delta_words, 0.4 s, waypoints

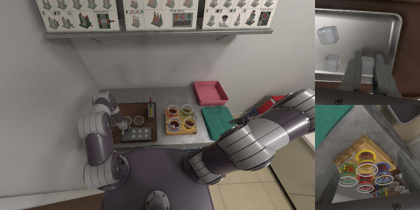R 457 624 265, -32 93 17, -49 -1 -87, 94. L -269 900 355, 0 100 0, -100 0 8, 21. Base. Camera 931, 0 81 59, 100 0 0

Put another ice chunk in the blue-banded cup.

R right 0 L right 20 up 44 away 3 cw 1 close 4 B500500500
